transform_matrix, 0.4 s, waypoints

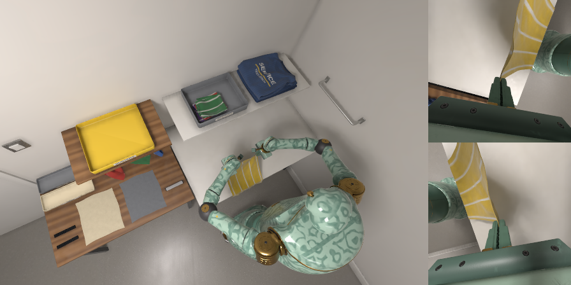R 466 -126 969, 12 9 -99, 99 -3 12, 2. L 472 114 982, 11 -6 -99, -99 4 -12, 2. Base. Camera 212 473 2344, 31 -25 -92, -49 -87 7
right matrix: 0.021 0.993 0.117 0.466 0.996 -0.031 0.089 -0.126 0.092 0.115 -0.989 0.969; gripper: 0.002
left matrix: -0.043 -0.993 0.114 0.472 -0.998 0.036 -0.058 0.114 0.053 -0.116 -0.992 0.982; gripper: 0.002
base: 0.000 0.000 0.000

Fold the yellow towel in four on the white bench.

right matrix: 0.011 0.977 0.214 0.500 0.996 -0.031 0.088 -0.128 0.093 0.212 -0.973 0.948; gripper: 0.003
left matrix: -0.048 -0.977 0.206 0.506 -0.997 0.035 -0.066 0.113 0.058 -0.209 -0.976 0.960; gripper: 0.003
